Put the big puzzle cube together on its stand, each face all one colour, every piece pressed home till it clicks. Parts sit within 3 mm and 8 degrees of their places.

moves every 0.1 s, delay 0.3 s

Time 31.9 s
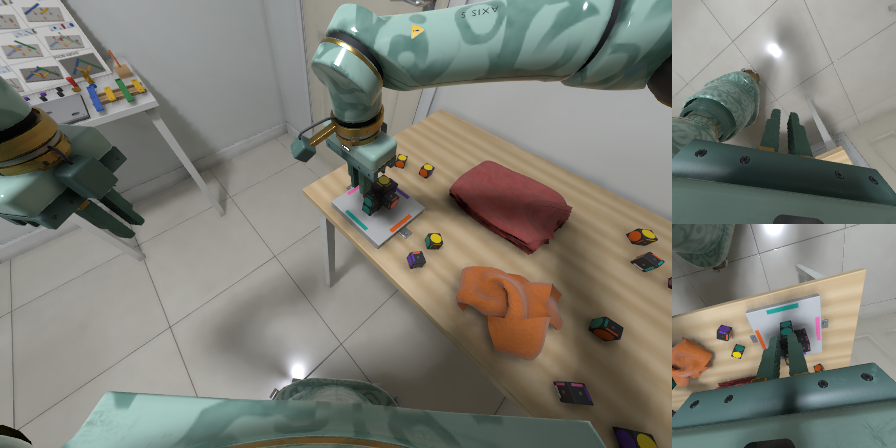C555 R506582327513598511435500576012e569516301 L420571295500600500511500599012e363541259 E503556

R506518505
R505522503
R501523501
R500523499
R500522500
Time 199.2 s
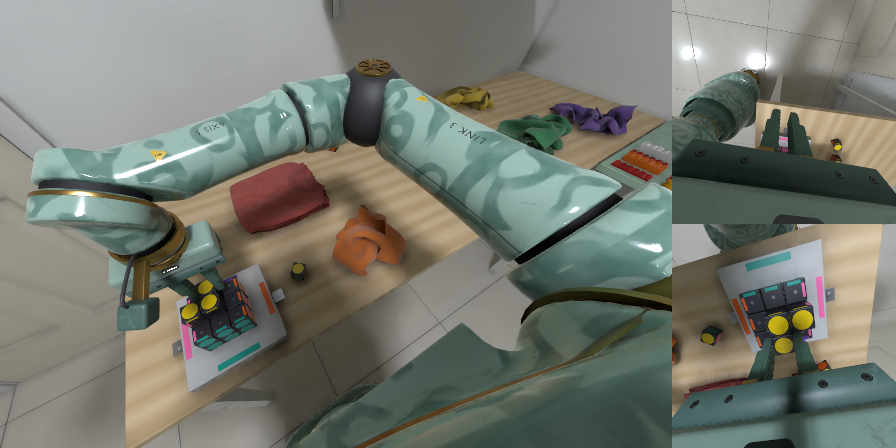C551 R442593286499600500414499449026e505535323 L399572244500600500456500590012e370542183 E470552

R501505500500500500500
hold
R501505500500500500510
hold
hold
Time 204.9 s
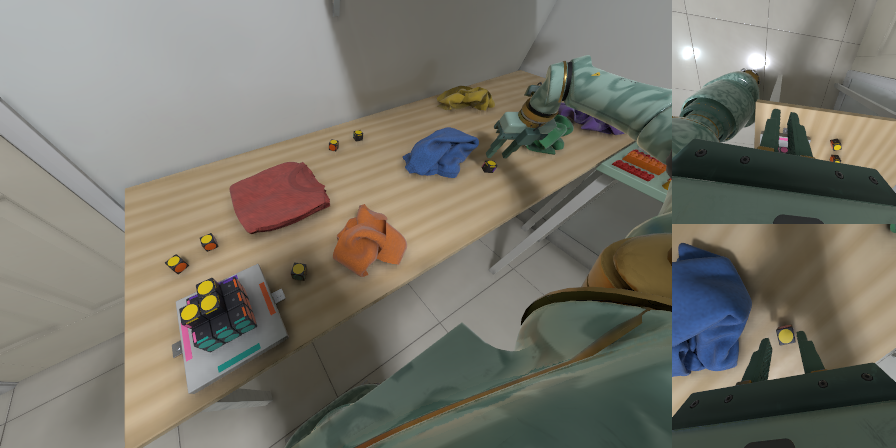C551 R612603394501597524600500497036e612541308 L399571243500600500456500590012e370542182 E470552

hold
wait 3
R500498501
hold
hold
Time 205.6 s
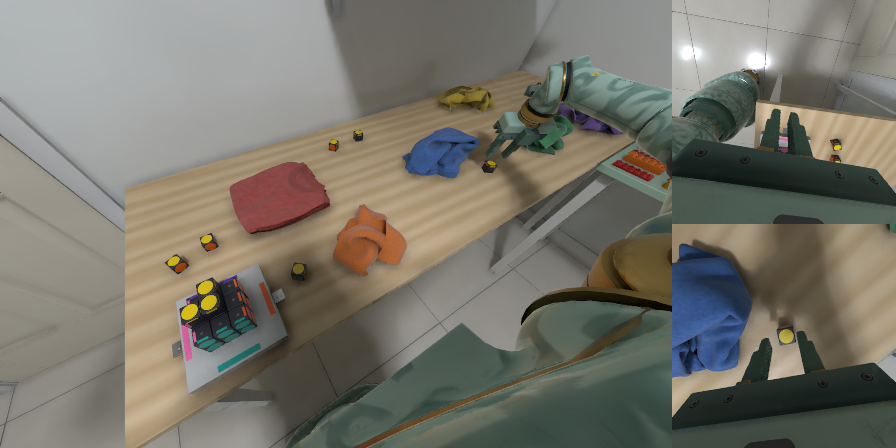C551 R611603394501597524600500497036e612541308 L399571243500600500456500590012e370542182 E470552

hold
R500508500
R501516501500499500500
R502517501
R501514500
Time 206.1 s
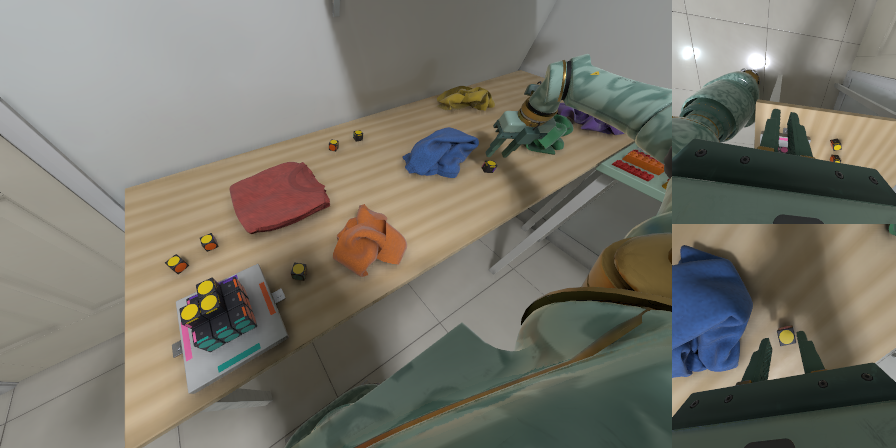C551 R611603395501597524600500497036e611542309 L399571243500600500456500590012e370542182 E470552

R500509499
R500504499
R500501500
hold
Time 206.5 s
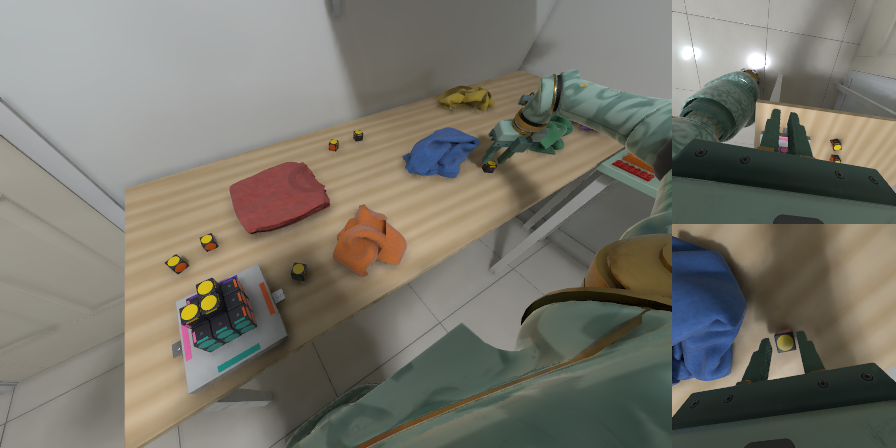C551 R612610395501597524600500498036e610543310 L399571243500600500456500590012e370542182 E470552

hold
hold
hold
hold
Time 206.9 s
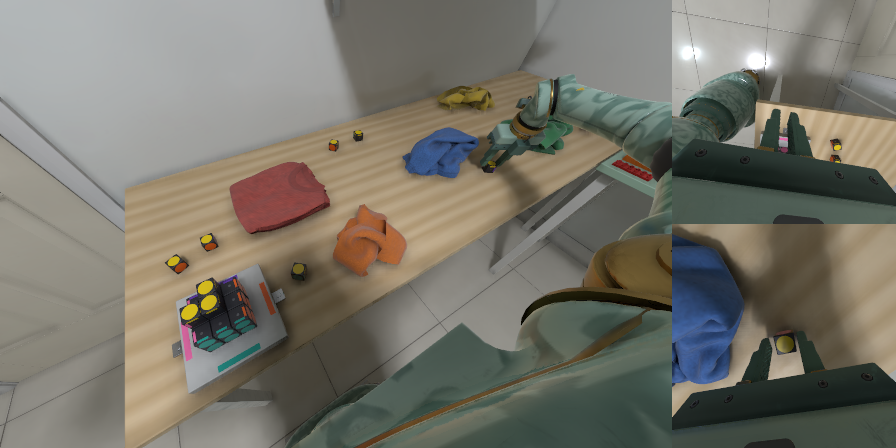C551 R612611395501597524600500498036e610543310 L399571243500600500456500590012e370542182 E470552

R501500499
hold
hold
R500499499
hold
R500499500500500500464
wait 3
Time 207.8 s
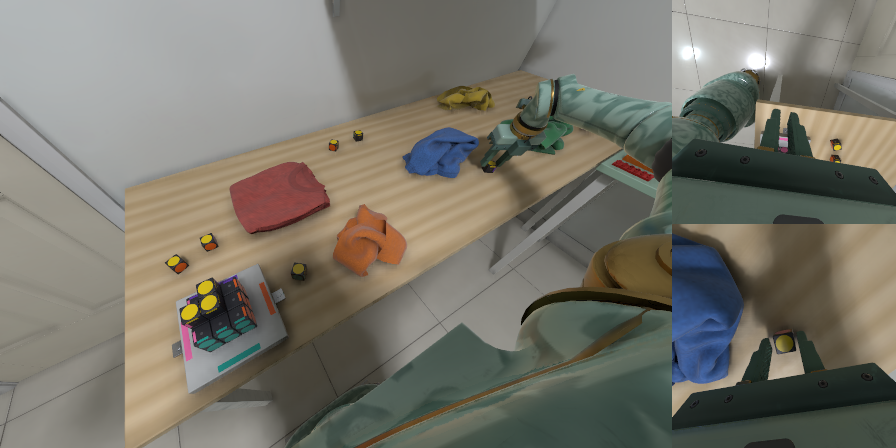C551 R612611395501597524600500498035e611543310 L399571243500600500456500590012e370542182 E470552

R499497499
R496483497
R490469494500498500500
R474469486500492500500
R458478479500487500500
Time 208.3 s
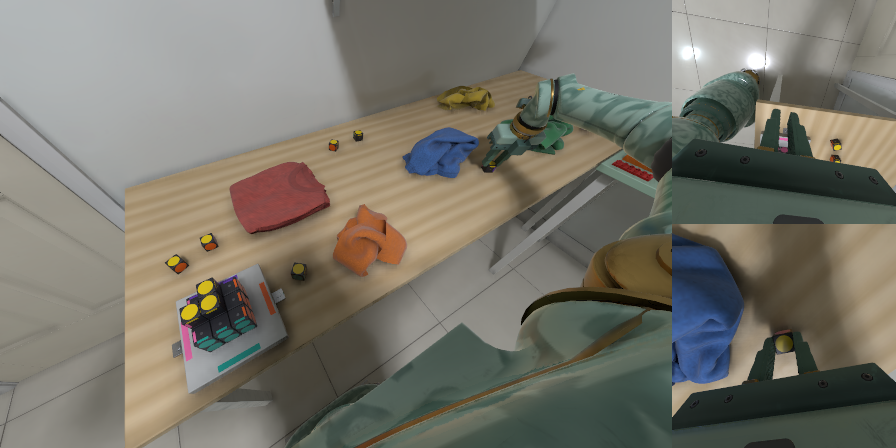C551 R611609395501597524600500498026e611542309 L399571243500600500456500590012e370542182 E470552

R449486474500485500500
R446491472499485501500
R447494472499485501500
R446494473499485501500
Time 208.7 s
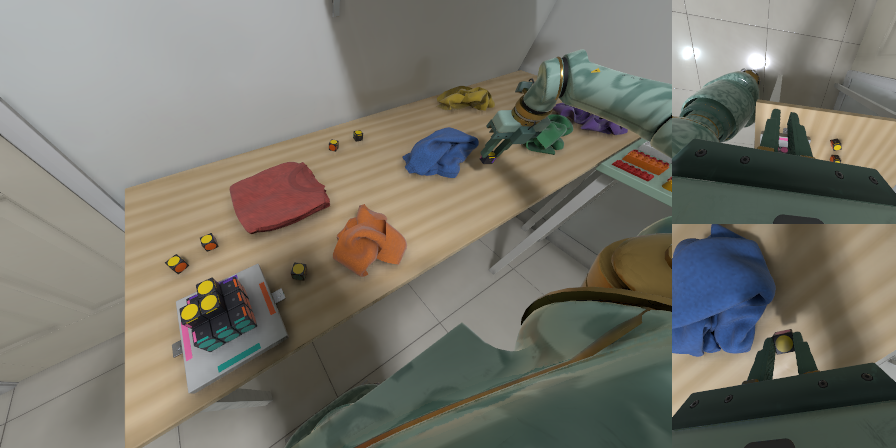C551 R598598388498597525599499512026e616538302 L399571243500600500456500590012e370542182 E470552

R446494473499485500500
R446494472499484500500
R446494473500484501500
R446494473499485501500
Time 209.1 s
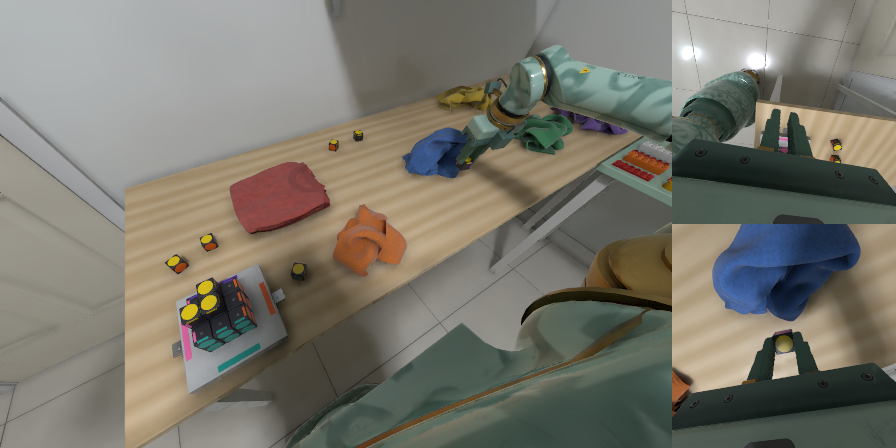C551 R574594376492597523594500534027e617537301 L399571243500600500456500590012e370542182 E470552

R446494473499485501500
R446494473499485500500
R446494473499485500500e482506524
R447493473500485501500e477506525
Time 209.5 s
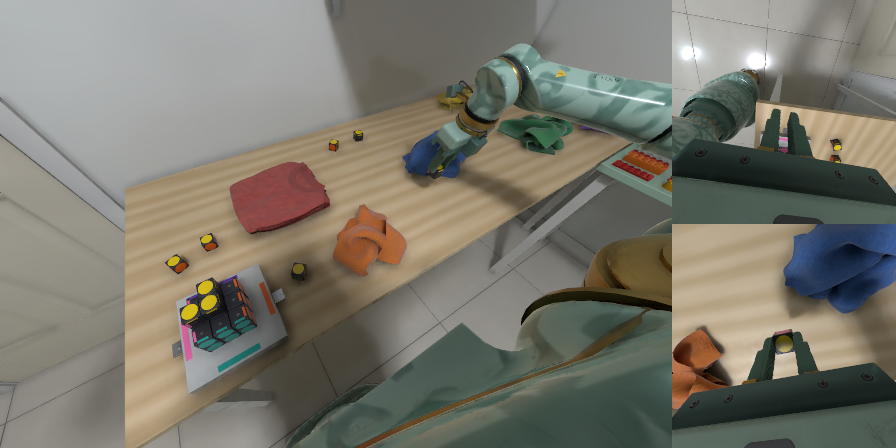C551 R551592364487597520584500555026e613539306 L399571243500600500456500590012e370542182 E470552

R448492473500485501500e474508526
R447494473499485500500e466508530
R447493474500485500500
R447493473500484501500
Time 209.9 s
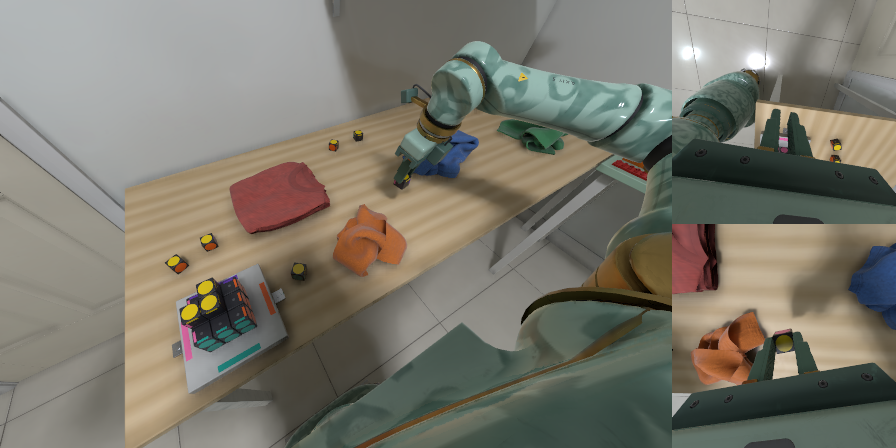C551 R527589351483597517569500573026e603543318 L399572243500600500456500590012e370542182 E470552

R448493473500485501500
R448493473499485501500
R447493473499485501500
R447493474500485500500
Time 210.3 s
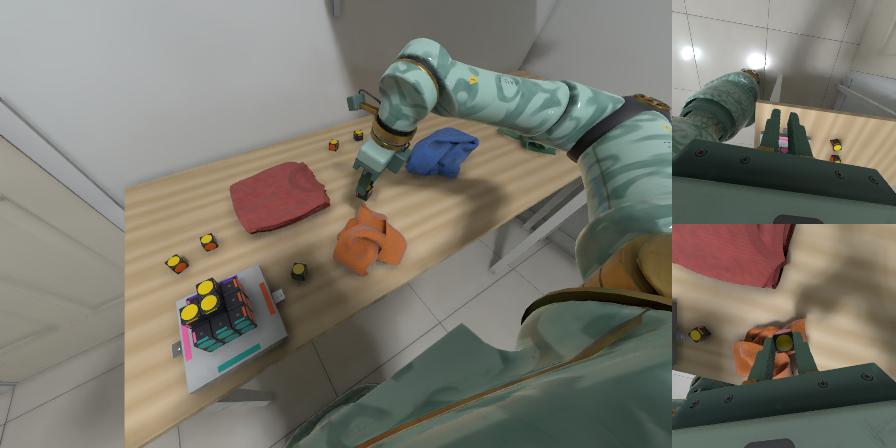C551 R503585339479597512550500587026e584545330 L399571243500600500456500590012e370542182 E470552

R448492474500485500500
R448493473500485501500
R448493473500485501500
R450493475500486501500
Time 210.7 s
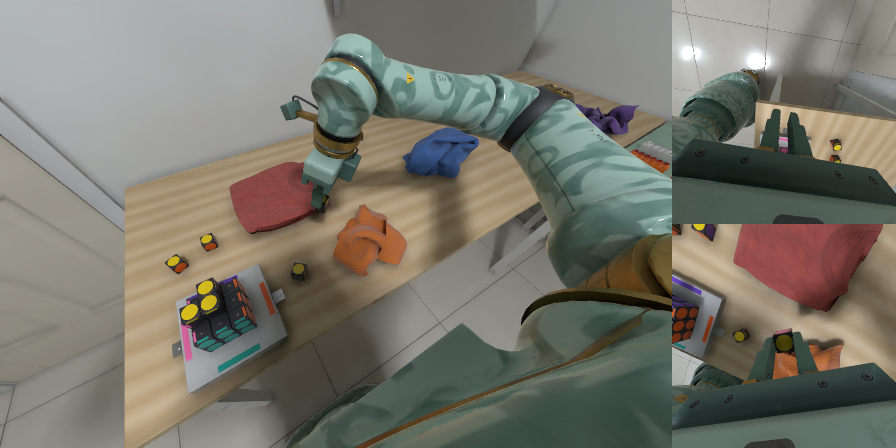C551 R480582326478597506528500596026e560544337 L399571243500600500456500590012e370542182 E470552

R460494480500489501500
R473495486500492501500
R487497494
hold
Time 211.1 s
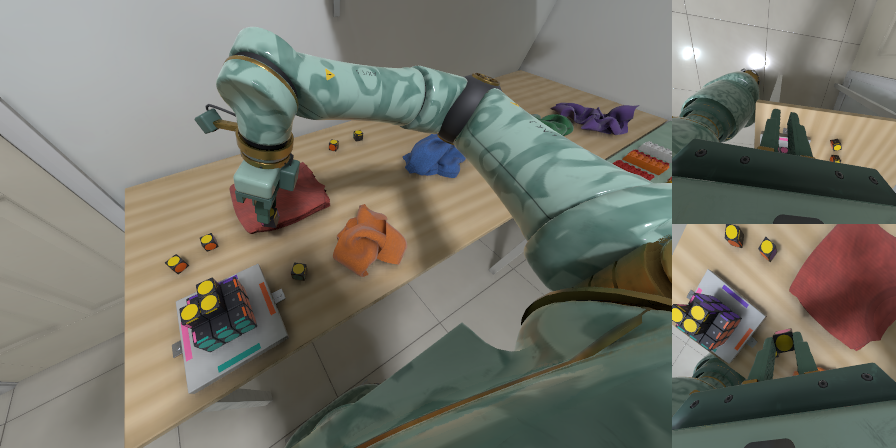C551 R458580314477597501507500600026e537541336 L399571243500600500456500590012e370542182 E470552

hold
hold
hold
hold
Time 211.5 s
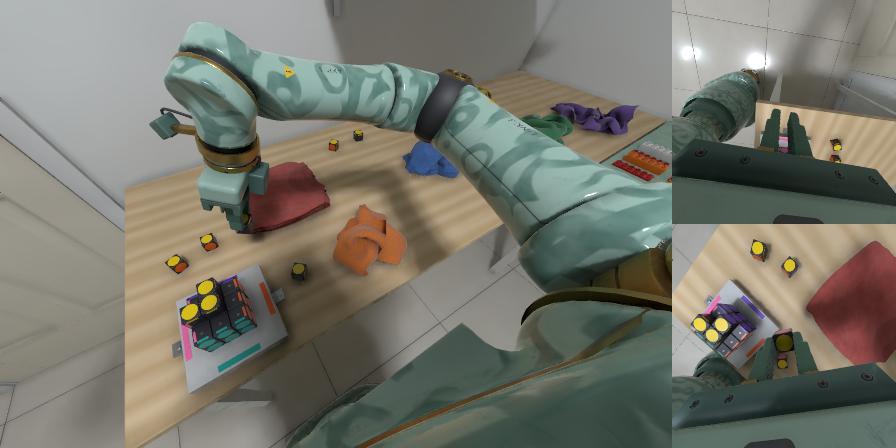C551 R453579312476597500502500600026e534541336 L399571243500600500456500590012e370542182 E470552

B500499503
B498494513
B497488527
B496482540
R501499499 B495477551
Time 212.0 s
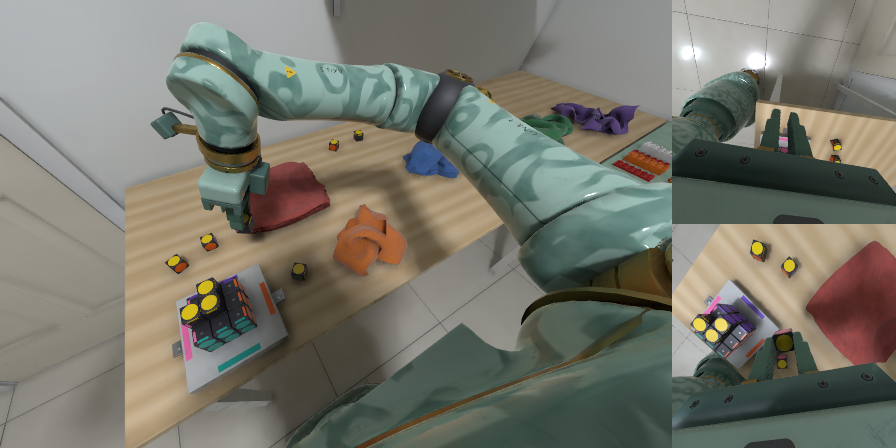C551 R453579312476597500502500600026e534541335 L399571243500600500456500590012e371541182 E470552

B494472562
B494469568
B493468571
R500500500 B493467573
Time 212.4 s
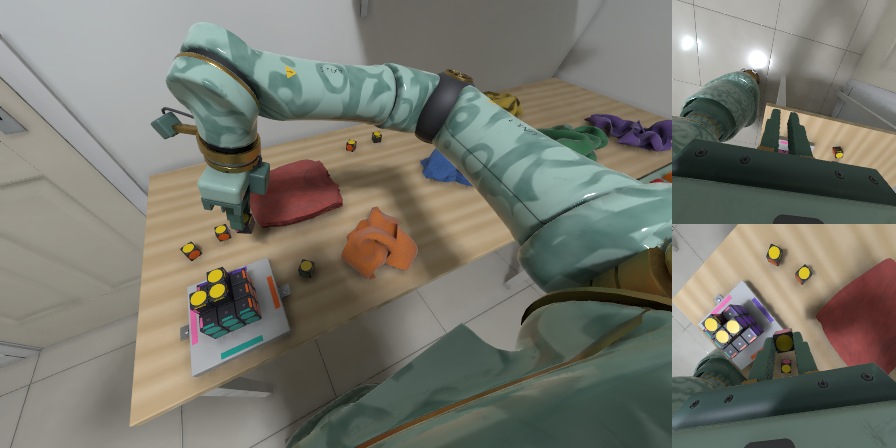C551 R453579312476597500502500600026e532541336 L399571243500600500456500590012e373541179 E470552

B494469570
B494471566
B494474558
B495478547
